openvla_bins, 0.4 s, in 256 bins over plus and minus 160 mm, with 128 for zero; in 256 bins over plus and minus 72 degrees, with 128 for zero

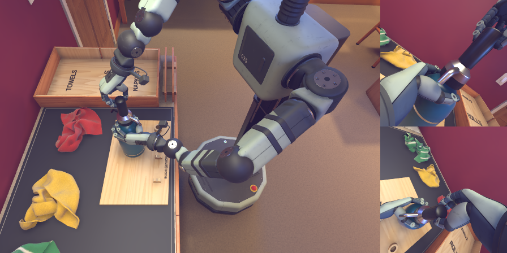R -224 -79 743, 8 52 85, -93 35 -13, 22, tips 7 19 104, 19 54 105, 3 52 104, -8 36 47. L -231 -17 845, -52 -72 47, 86 -43 29, 55, tips 15 -7 106, 19 -68 106, 6 -82 106, -8 -89 102. Base. Camera 1701, 6 -55 -83

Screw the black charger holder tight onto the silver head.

129 128 128 128 130 130 19 129 128 128 128 128 128 128 128 128 128 128 128 128 128 128 128 128 128 128 128 128 128 128 128 128 128 128 128 128 128 128 128 128 128
